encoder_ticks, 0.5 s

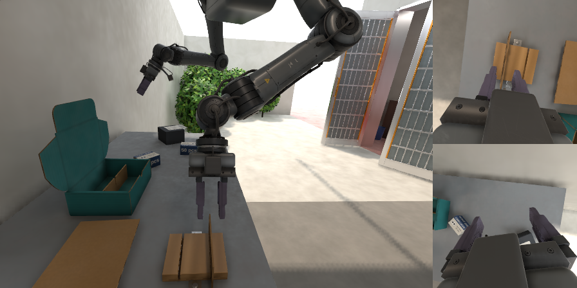R joints -26 23 -10 127 -12 -66 34, 374 -228 275, 53 3 -85, 5 -100 0, 94. L joints -31 27 2 94 2 -60 87, 244 502 93, 11 41 -91, 97 -26 0, 33. Torso joints 679. Base. Camera 360 835 362, -32 -89 -32, -94 33 5
1758,2315,1929,3498,1910,1295,2436,94,1692,2360,2066,3119,2073,1368,3036,33,679,0,0,2048

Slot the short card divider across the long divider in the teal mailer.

1758,2314,1930,3498,1910,1296,2436,94,1736,2351,2023,3025,2104,1423,3026,33,679,0,0,2048
